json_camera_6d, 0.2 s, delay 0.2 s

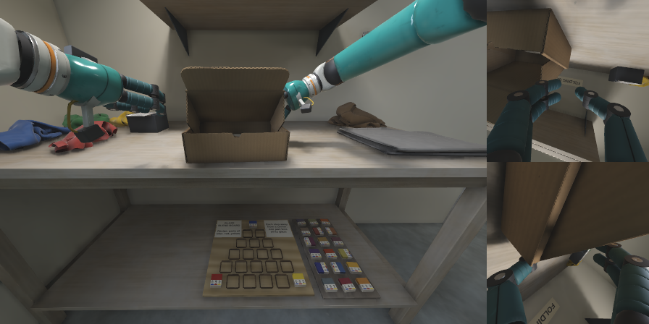R 54 -143 513, -85 45 28, -48 -44 -76, 80, tips 0 -49 146, 12 48 147, -12 48 147. L -194 -114 343, 25 -4 97, -97 4 25, 21, tips 0 20 145, 12 -18 147, -12 -18 146. Base. Camera 963, 0 -92 -39
{"right": {"position": [0.054, -0.143, 0.513], "rotation": [0.221, 0.780, -0.585, -0.478, -0.437, -0.762], "gripper": 0.080, "thumb": [0.000, -0.049, 0.146], "index": [0.012, 0.048, 0.147], "middle": [-0.012, 0.048, 0.147]}, "left": {"position": [-0.194, -0.114, 0.343], "rotation": [0.046, 0.999, 0.025, -0.967, 0.038, 0.251], "gripper": 0.021, "thumb": [0.000, 0.020, 0.145], "index": [0.012, -0.018, 0.147], "middle": [-0.012, -0.018, 0.146]}, "base": [0.000, 0.000, 0.000]}

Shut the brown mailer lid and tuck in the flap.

{"right": {"position": [0.055, -0.143, 0.513], "rotation": [0.220, 0.780, -0.586, -0.479, -0.437, -0.762], "gripper": 0.080, "thumb": [0.000, -0.049, 0.146], "index": [0.012, 0.048, 0.147], "middle": [-0.012, 0.047, 0.146]}, "left": {"position": [-0.202, -0.115, 0.340], "rotation": [0.018, 1.000, 0.024, -0.956, 0.010, 0.294], "gripper": 0.022, "thumb": [0.000, 0.020, 0.145], "index": [0.012, -0.019, 0.147], "middle": [-0.012, -0.019, 0.147]}, "base": [0.000, 0.000, 0.000]}
